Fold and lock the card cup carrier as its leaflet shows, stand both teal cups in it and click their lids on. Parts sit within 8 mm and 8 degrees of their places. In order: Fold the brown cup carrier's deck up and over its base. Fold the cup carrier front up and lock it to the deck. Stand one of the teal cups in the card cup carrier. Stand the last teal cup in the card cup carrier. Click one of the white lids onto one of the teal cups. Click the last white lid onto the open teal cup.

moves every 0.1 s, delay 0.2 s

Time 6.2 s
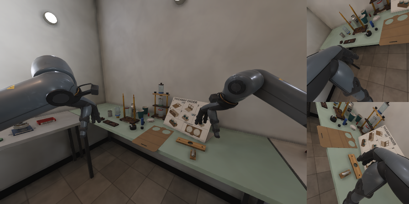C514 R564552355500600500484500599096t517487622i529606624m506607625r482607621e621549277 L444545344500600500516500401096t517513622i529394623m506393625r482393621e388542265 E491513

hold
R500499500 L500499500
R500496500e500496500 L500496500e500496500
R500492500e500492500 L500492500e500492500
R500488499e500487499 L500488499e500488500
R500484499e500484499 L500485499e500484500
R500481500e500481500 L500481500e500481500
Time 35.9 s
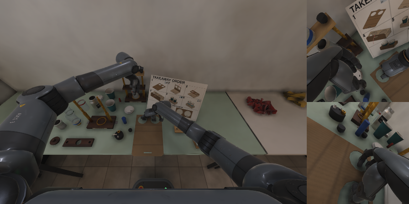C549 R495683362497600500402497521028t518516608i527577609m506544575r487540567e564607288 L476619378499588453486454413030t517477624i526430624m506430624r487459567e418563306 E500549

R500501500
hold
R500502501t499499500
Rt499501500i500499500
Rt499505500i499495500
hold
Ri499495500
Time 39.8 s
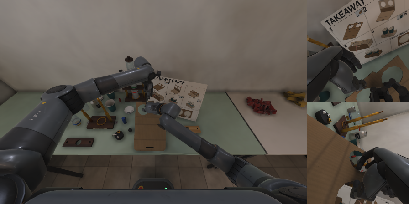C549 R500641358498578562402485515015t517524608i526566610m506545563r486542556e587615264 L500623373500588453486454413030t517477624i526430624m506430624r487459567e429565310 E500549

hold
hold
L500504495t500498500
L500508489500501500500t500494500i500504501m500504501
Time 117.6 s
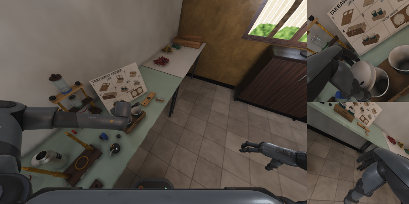C549 R629639281499600501437498578092t517493624i529601624m506601624r487540567e597600193 L452647347498600501574502433078t517501623i528406625m506406624r486457556e397563290 E500549

L505505501
L510510502
L511513503
L511514503t500490501i501505501m499504500
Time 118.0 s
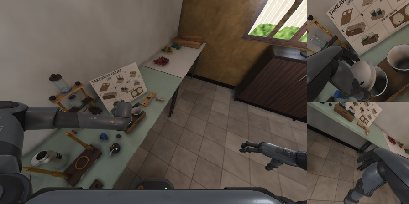C549 R629639281499600501437498578092t517493624i529601624m506601624r487540567e597600193 L453648347498600501574502433078t517501623i528406625m506406624r486457556e397564291 E500549

L507512501i501505501m499504500
L503509500i501505500m499504500
L501508500i501506500m499504500
L500508500t500493501i501504500m499503500e503502502
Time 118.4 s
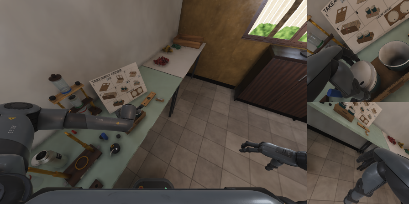C549 R628639281499600501437498578092t517493624i529601624m506601624r487540567e596600193 L457653348498600501574502433078t517501623i528406625m506406624r486457556e401568293 E500549

L500505500t500498500i500501500m500501500
Lt500501500i500499501m500499500
Li500498501m500498500
Lt500502500i500498500m500498500
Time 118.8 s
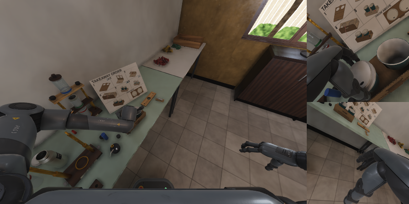C549 R629639281499600501437498578092t517493624i529601624m506601624r487540567e597600193 L457656348498600501574502433079t516502623i528406624m506406624r486457556e402569294 E500549

Lt500502500i500498500m500497500
Lt500505500i501495500m500494500r500501502
Lr500501505
Lr500501505
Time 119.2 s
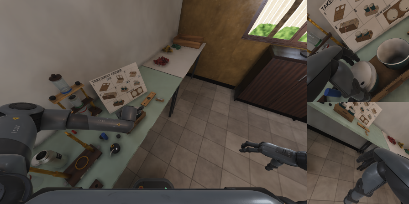C549 R629639281499600501437498578092t517493624i529601624m506601624r487540567e597600193 L457656348498600501574502433085t516504623i528403625m506403624r486457556e402569294 E500549

Lt501501500r500501505
Lr500501505
L500495500r500501505
L500490500t500496500i500502500m500503500
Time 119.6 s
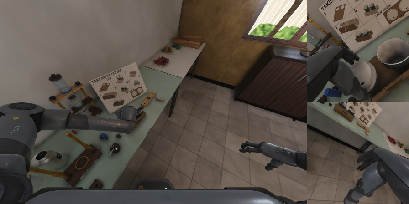C549 R629639281499600501437498578092t517493624i529601624m506601624r487540567e597600193 L457656348498600501574502433093t517508623i529399625m506399624r487459562e402569294 E500549

L500487500t500490500i499508500m500509500
L501487500t500487500i499511500m500512500
L501491500t500488500i499510499m500512500
Lt500488500i499510499m500512500
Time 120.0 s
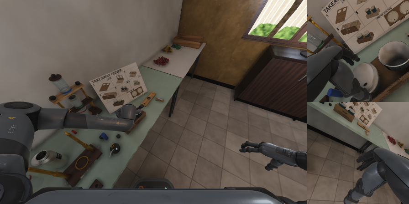C549 R629639281499600501437498578092t517493624i529601624m506601624r487540567e597600193 L457652348498600501574502433080t517501624i528405625m506404624r487460566e401568293 E500549

Lt500494500i499509500m500505500
Lt500495500m500505500
Li500501500m500501500
L500500500t500493500i500502500m500504500r500500498
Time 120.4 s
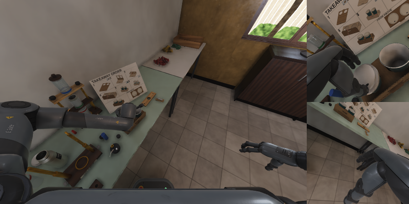C549 R629639281499600501437498578092t517493624i529601624m506601624r487540567e597600193 L457650348498600501574502433056t517489624i527417625m506416625r487460566e401567293 E500549

L500501500t500501500i500501500m500501500r500500501
L500502500t500497500i500503500m500503500r500500499
L500503500t500502500i500499500m500499500r500500501
L500503500i500499500m500499500
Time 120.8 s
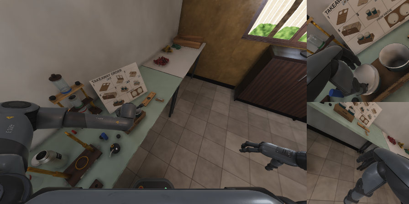C549 R629639281499600501437498578092t517493624i529601624m506601624r487540567e597600193 L457651348498600501574502433050t517486624i527419625m506419625r487460566e401567293 E500549

L500502500i500499500m500499500
L499501500
hold
hold
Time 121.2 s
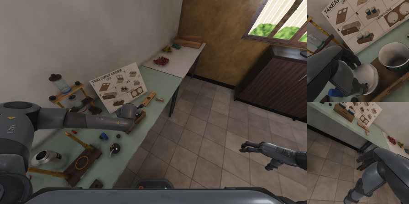C549 R629639281499600501437498578092t517493624i529601624m506601624r487540567e597600193 L457652348498600501574502433051t517487624i527419625m506419625r487460566e401568293 E500549

L500500500
L500503500
L500506500
L500507500
L500509500
L500511500
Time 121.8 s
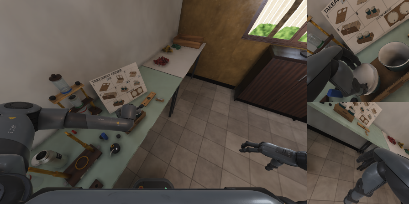C549 R629639281499600501437498578092t517493624i529601624m506601624r487540567e597600193 L457652348498600502574503433052t517487624i527419625m506419624r487460566e401568293 E500549

L500512499
hold
L499512499
Lm500500502
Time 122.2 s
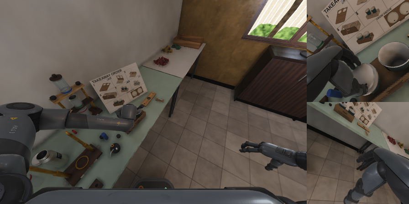C549 R628639282499600502437498578092t517493624i529601624m506601624r487540567e596600194 L457653349498600502574503433052t516488623i527419625m506419624r487460566e402569294 E500549

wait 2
R499495502e500496500 L500508499e502500500
R499488502e500488500 L500500499e502493500
R500480502e501481500 L499490499e501484500
R500475501e501478500 L499479500e499479499
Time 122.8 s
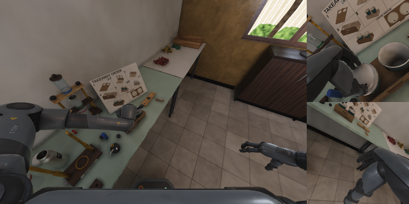C549 R628639282499600501437498577092t517493624i529601624m506601624r487540567e596600194 L457653349498600502574503433052t516487623i527419625m506419624r487460566e402569294 E500549

R500474499e501477500 L500473499m500500499e499477499
R500476499e500478500 L501475498e500477500
R500479500e500479500 L500479500m500500499e500478501
R500480501e500480500 L500480501e500480500
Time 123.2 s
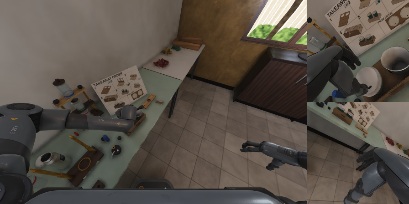C549 R629637281499600501437498578092t517493624i529601624m506601624r487540567e597599193 L457654348498600501574502433052t517487624i527419625m506419625r487460566e402569293 E500549

R500481501e500480500 L500481501e500481500
R500483500e499480500 L500483500e501481500
R500489499e498483500 L500489499e502485501
hold
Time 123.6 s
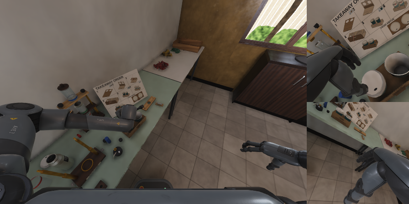C549 R629637281499600501437498578092t517493624i529601624m506601624r487540567e597599193 L457654348498600501574502433052t517487624i527419625m506419624r487460566e402569293 E500549

hold
hold
hold
hold
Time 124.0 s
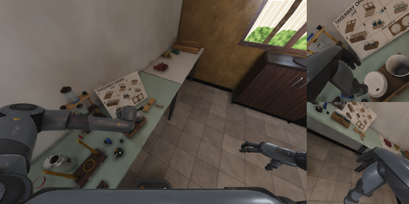C549 R629639281499600501437498578092t517493624i529601624m506601624r487540567e597600193 L457656348498600501574502433052t517487624i527419625m506419624r487460566e402570294 E500549

L500487500t500505500i500495500m500495500
L500472500t500511500i501489500m500489500
L499458500t500516500i501485500m500485500
L496450498t500518499i502483500m500483500e488474495
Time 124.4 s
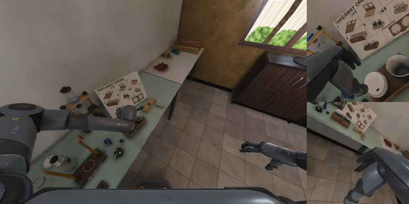C549 R629639281499600501437498578092t517493624i529601624m506601624r487540567e597600193 L457654348498600501574502433053t517488624i527418625m506418624r487460566e402569293 E500549

L484451495m500488500e481468487
L470457490500501500500
L457470486500503500500
L449482483499504500500
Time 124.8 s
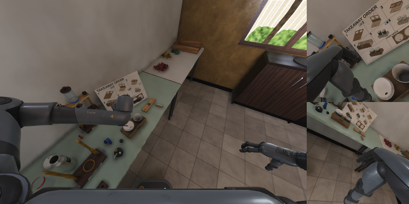C549 R628639281499600501437498578092t517493624i529601624m506601624r487540567e596600193 L454634347498600502574502433093t517508623i529397625m506399625r487460566e396558290 E500549

L446491481499504500500
L445496481500504500500
L445498482500504500500
L446498482500504501500
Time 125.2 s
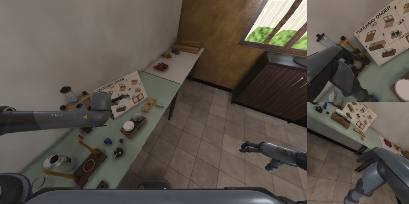C549 R629639281499600501437498578092t517493624i529601624m506601624r487540567e597600193 L434625341499600501570502429095t517510623i529399625m506397625r487460566e383546270 E500549

L446498482500503501500
L445498482500503500500
L444498482500504500500
L445498481500504500500
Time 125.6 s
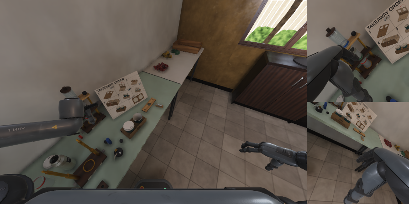C549 R629639281499600501437498578092t517493624i529601624m506601624r487540567e597600193 L410624333498600502566502425095t517510623i529399625m506397625r487460566e379534248 E500549

L445498481500504500500e510482469
L446498482500504500500e509486473
L445498482500504500500
L445499481500504500500
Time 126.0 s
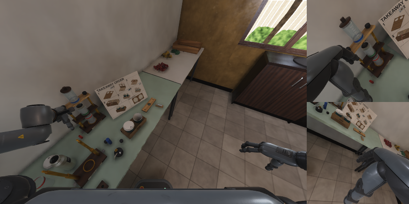C549 R629639281499600501437498578092t517493624i529601624m506601624r487540567e597600193 L387624325499600502561502421095t517510623i529399625m506397625r487460566e382524232 E500549

L446499480500504500500
L447499480500505500500
L446499479500506500500
L446499478500506500500
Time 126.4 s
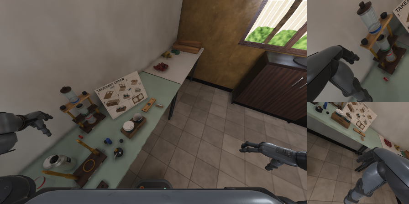C549 R629639281499600501437498578092t517493624i529601624m506601624r487540567e597600193 L363623317499600502556502417095t517510623i529399625m506397625r487460566e386520225 E500549

L448499477500507500500
L451501476500509500500
L459504472500513500500
L471510470500516500500
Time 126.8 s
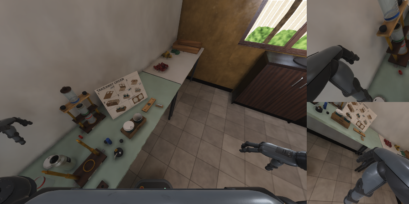C549 R629639281499600501437498578092t517493624i529601624m506601624r487540567e597600193 L340623307499600502548502412095t517510623i529399625m506397625r487460566e386519224 E500549

L484522473500515500500
L494534480500513500500e491515516
L498546489500508500500e489517528
L499554495e488522535
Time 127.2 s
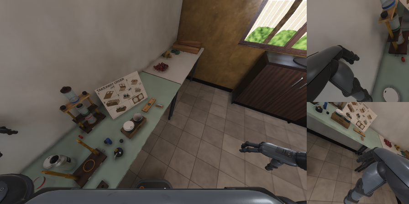C549 R629639281499600501437498578092t517493624i529601624m506601624r487540567e597600193 L326628295500600502528502404095t517510623i529399625m506397625r487460566e384525225 E500549

L500557499e489528537
L500557499e491535534
L500547499
L501534498
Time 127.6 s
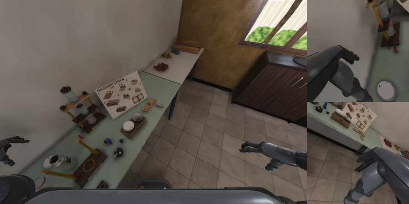C549 R629639281499600501437498578092t517493624i529601624m506601624r487540567e597599193 L326650292500600503521503402095t517510623i529399625m506397625r487460566e379534239 E500549

L501518500
hold
L501500500
hold
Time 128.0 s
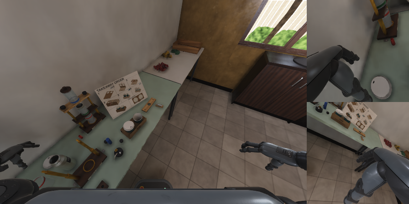C549 R629639281499600501437498578092t517493624i529601624m506601624r487540567e597599193 L326665292500600502522502402095t517510623i529399625m506397625r487460566e377546248 E500549

hold
hold
R500502500 L500502500
R500508500e500508500 L500508500e500508501
R500516500e500517500 L500516500e500516500
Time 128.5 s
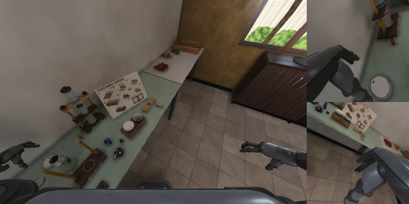C549 R629639281499600501437498578092t517493624i529601624m506601624r487540567e597599193 L326665292500600502522502402095t517510623i529399625m506397625r487460566e377546247 E500549

R500522500e500522500 L501523500e500522500
R500527500e499523500 L500527500e500526502
R500527500e499523500 L500526500e500526502
R500523500e500522500 L500523500e500523500
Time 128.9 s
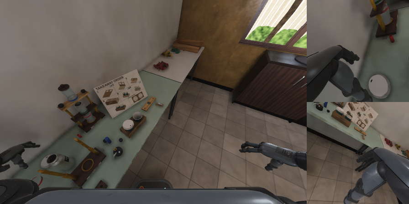C549 R629640281499600501437498578092t517493624i529601624m506601624r487540567e597600193 L326666292500600502522502402095t517510623i529399625m506397625r487460566e377546248 E500549

R500520500e500521500 L500521500e500521499
R500519500e500521500 L500519500e500520500
R500517500e501521500 L500517500e500518499
R500512500e501517500 L500511500e500512497
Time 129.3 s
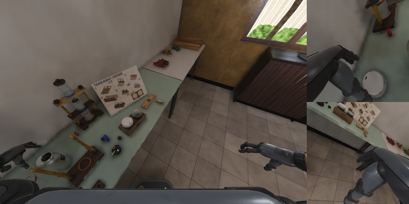C549 R629641281499600501437498578092t517493624i529601624m506601624r487540567e596600193 L326667292500600502522502402095t517510623i529399625m506397625r487460566e377547248 E500549

hold
L500500500
hold
hold
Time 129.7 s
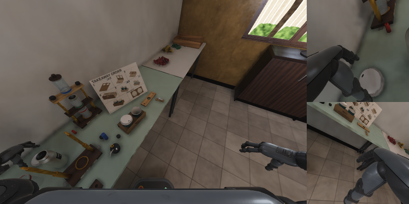C549 R628639281499600501437498577092t517493624i529601624m506601624r487540567e597600193 L326665292500600502522502402095t517510623i529399625m506397625r487460566e377545247 E500549

hold
L501512499
L502522499
L502525499
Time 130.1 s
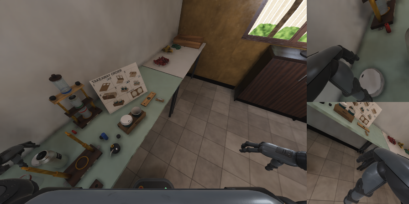C549 R629639281499600501437498578092t517493624i529601624m506601624r487540567e597600193 L326665292500600502522502402095t517510623i529399625m506397625r487460566e377546248 E500549

L500522499
L500520500
L500518500
L500511500
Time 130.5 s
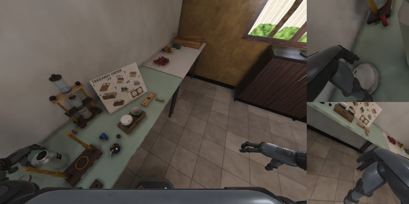C549 R629639281499600501437498578092t517493624i529601624m506601624r487540567e597600193 L327676291500600502522502402095t517510623i529399625m506397625r487460566e377554251 E500549

hold
L500500500
hold
hold
hold
